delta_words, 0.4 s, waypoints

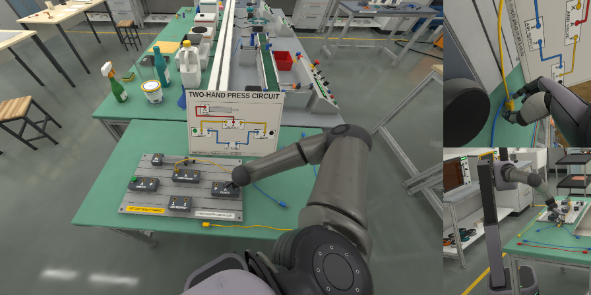R 143 651 355, 45 89 -4, 8 0 100, 18, tips 13 18 104, 13 59 106, 6 37 62, -9 34 55. Base. Camera 669, 0 79 62, 100 0 0

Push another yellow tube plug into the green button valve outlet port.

R down 5 tipaway 0 close 11t500506500i501489500m500500500r500500500 B500500500
